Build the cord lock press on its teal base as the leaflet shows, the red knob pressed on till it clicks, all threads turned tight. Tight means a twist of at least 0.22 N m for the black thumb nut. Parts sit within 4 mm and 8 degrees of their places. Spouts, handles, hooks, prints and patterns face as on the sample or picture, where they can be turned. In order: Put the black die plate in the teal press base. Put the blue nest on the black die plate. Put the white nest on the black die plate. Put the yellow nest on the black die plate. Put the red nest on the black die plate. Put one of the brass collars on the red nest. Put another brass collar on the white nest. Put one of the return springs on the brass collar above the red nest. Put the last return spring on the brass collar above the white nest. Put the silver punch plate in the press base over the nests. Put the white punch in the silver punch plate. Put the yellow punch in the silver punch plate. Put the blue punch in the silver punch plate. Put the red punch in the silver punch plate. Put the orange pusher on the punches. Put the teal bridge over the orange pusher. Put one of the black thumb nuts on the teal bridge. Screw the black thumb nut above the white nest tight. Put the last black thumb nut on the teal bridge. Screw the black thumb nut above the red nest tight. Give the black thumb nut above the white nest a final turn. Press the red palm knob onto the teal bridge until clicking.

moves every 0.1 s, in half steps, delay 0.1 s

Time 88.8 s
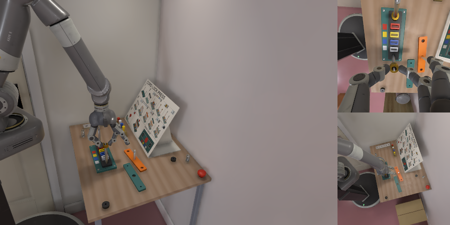C528 R442654455503600500590497544020t500478675i530595677m500522677r470597676e388501441

R500524500
R500540500
R500552500
R499558502
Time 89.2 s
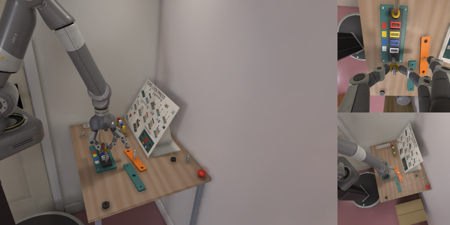C528 R442660455503600500590497544020t500478675i530595677m500522677r470597676e393503443

R499558502
R500552500
R500544500501500498500
R499532502
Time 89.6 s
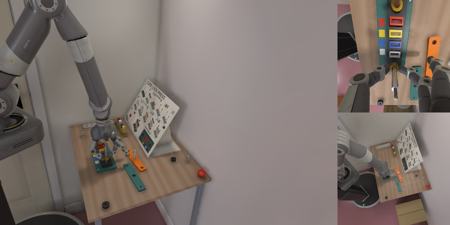C528 R442673455503600500590497544020t500478675i530595677m500522677r470597676e405510447

R499522502t500510497m500484495
R500512500t500503499m500495499
R500506500t500499500m500501500
Rt500498500m500502500
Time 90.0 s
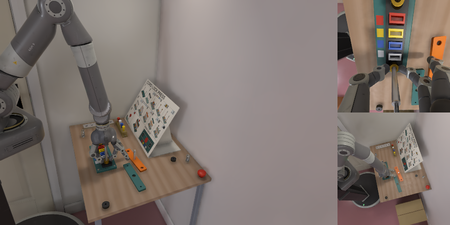C528 R442677455503600500590497544022t500477675i530595677m500523678r470597676e410514449

Rt500497500m500503500
Rt500496500m500504500
hold
Rt500496500i500512493m500502500r500511494
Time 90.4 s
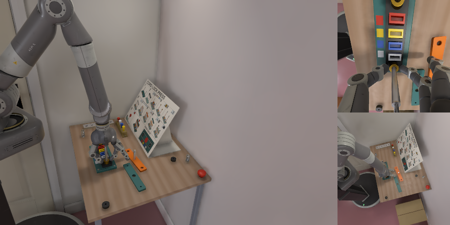C528 R442677455504600500590497544029t500474676i530595677m500526678r470597676e410514448

Ri500517491r500516490
R500498500i500517490r500516490
R500490500t500498500i500515489r500515490
R497478501t500499500i500513489r500514489
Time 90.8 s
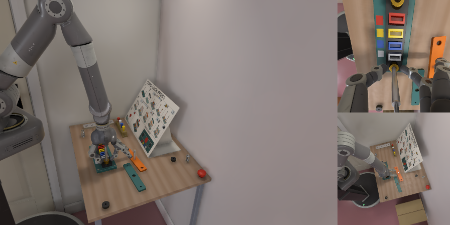C528 R442677455503600500590497544033t500471676i530612667m500528678r470613666e410514448

R495460509t500504499i500512490m500494498r500508493
R488446519t500502500i500510491m500498500r500505495
R472436537497500501500t500505499i500505496m500493498r500500499
R452434552t500499501i500505495m500501501r500502499
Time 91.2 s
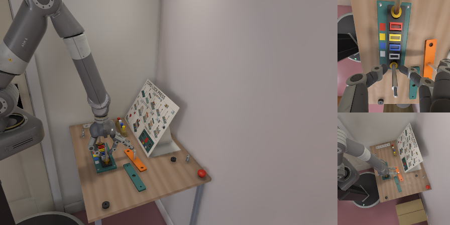C528 R440667458504600500590497544029t500472675i530620661m500525677r470623658e402508448

R434438563497500501500t500499501i500503497
R422442568497500501500i500505496
R415450570497500501500
R417460572497500501500i500505496
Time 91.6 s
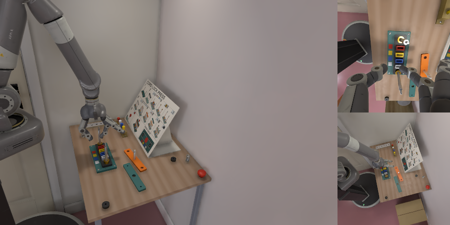C528 R425653472504600498590497544030t500472676i530621661m500525678r470624658e381500448

R425482573i500504496r500501499
R434504578i500502498
R442528587504500501500
R444546592504498499500r500502498
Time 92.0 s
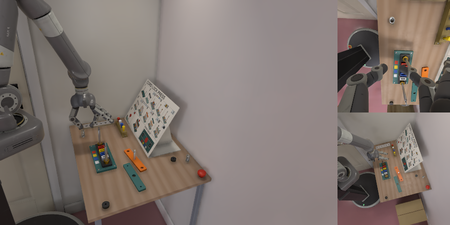C528 R409651489504600497590498544030t500472676i530625657m500525678r470623658e371498449

R447556590504498499500
R450556585506500500500
R458550573
R467540559504500499500
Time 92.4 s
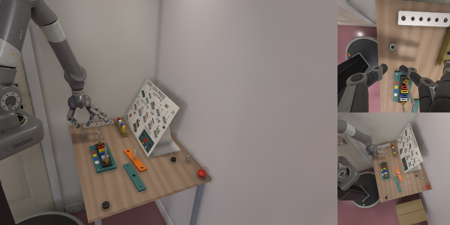C528 R397663508505600500590496544030t500472676i530625657m500525678r470623659e372505467

R479528540504500499500
R488516524
R495506511
hold
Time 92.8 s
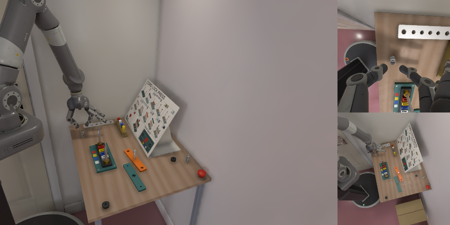C528 R393668516505600501590495544030t500472676i530625657m500525678r470623659e371510477

hold
R501500498
hold
hold
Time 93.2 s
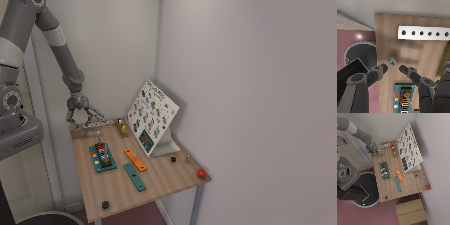C528 R393668516505600502590495544030t500472676i530625657m500525678r470623659e371510477

R502514501
R502530501
R500542500
R501546498
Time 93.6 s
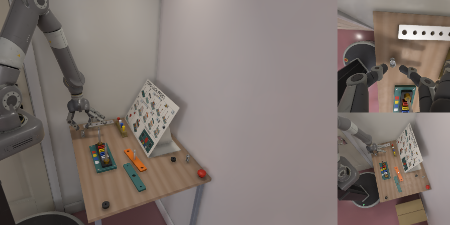C528 R393673516505600502590495544030t500472676i530625657m500525678r470623659e372512479

R501540498
R500528500t500505500m500496500r500502498
R500516500t500506500m500495500
R500506500t500506500m500495500
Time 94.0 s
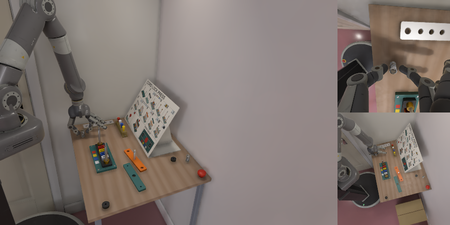C528 R393680516505600502590495544027t500474676i530625657m500523678r470622659e375517486

Rt500506500m500495500
Rt500506500m500495500
Rt500503499i500499501m500497499
Rt500505498i500495504m500491497r500499500
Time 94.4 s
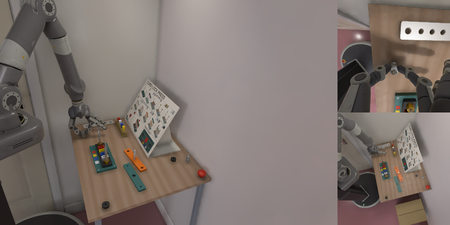C528 R393681516505600502590495544017t500479676i530625657m500519679r470622659e375518487

Rt500508496i500493506m500486494r500495504
Rt500509496i500493506m500486494r500493506
Rt500510496i500492506m500485494r500494505
R500490500i500492506r500495503
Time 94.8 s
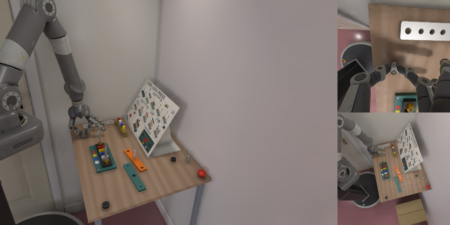C528 R393681516505600502590495544015t500480675i530618663m500518677r470614666e375518487

R501478498i500492506r500495503
R506460495i500492505
R512442489i500492505r500502499
R529428475i500493504
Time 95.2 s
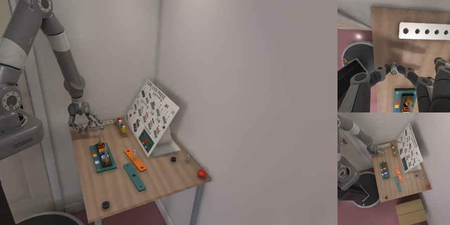C528 R394674515505600502590495544015t500480675i530608670m500518677r470603673e374514483

R545420462i500493504
R559418453
R563420446i500495502r500501499
R565426445498500499500
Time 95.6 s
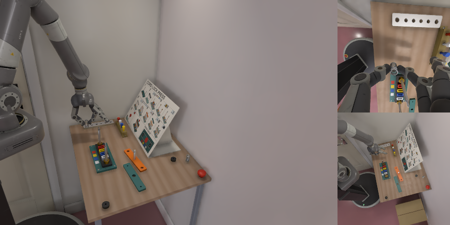C528 R404657506505600503590494544015t500480675i530600674m500518677r470607671e373504465

R568430444i500497501
R565442447i500497501
R557456453
R547478462499500497500
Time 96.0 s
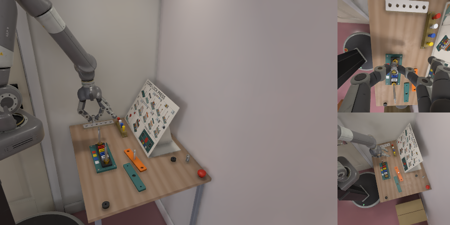C528 R418642494505600503590494544015t500480675i530596675m500518677r470603673e371498448

R536496473
R520512483
R511518493
R503512499
